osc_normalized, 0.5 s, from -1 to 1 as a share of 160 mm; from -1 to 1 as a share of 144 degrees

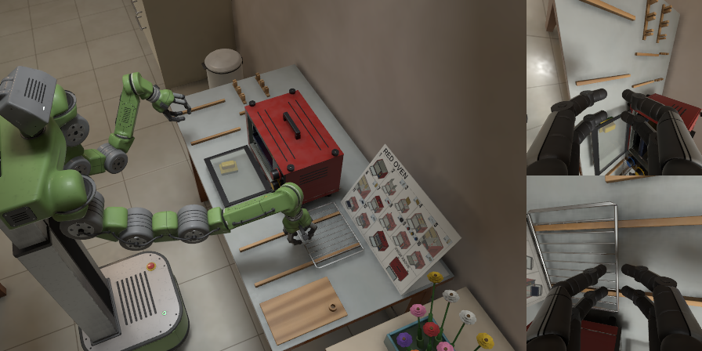R 714 -333 65, 21 0 -98, -98 0 -21, 20, tips 19 -18 147, 18 18 147, -18 18 147, -18 -18 146. L 495 330 177, 62 -1 -79, 79 0 62, 20, tips 18 18 146, 18 -18 146, -18 -18 146, -18 18 146. Base. Camera 317 -1106 1442, 21 60 -77, 92 -38 -5

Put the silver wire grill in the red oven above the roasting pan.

[0.022, 0.013, -0.279, 0.000, 0.001, -0.003, 0.68, 0.000, 0.000, 0.000, 0.000, 0.000, 0.000, 0.000, 0.000, 0.000, 0.000, 0.000, 0.000, 0.000, 0.000, 0.000, 0.000, 0.000, 0.000, 0.68, 0.000, 0.000, 0.000, 0.000, 0.000, 0.000, 0.000, 0.000, 0.000, 0.000, 0.000, 0.000, 0.000, 0.000, 0.000]
